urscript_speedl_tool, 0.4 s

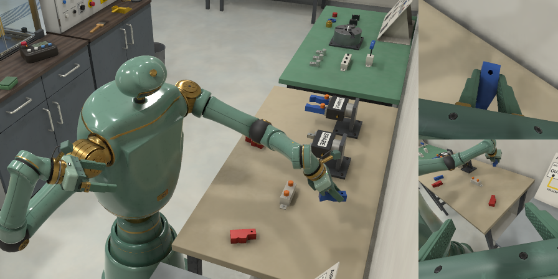R -294 845 1035, 84 43 34, 42 -10 -90, 110. L 416 1098 1237, 65 76 -2, -1 -1 -100, 26. Base. Camera 1240, -1 57 82, 100 1 0

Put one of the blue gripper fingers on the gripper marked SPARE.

speedl(in_tool([0.000, 0.000, 0.000, 0.00, 0.00, 0.00]), a=5) # right
rq_move(0) # right
speedl(in_tool([0.074, 0.000, -0.086, 0.00, 0.00, 0.00]), a=5) # left
rq_move(218) # left
set_base([0.000, 0.000, 0.000])
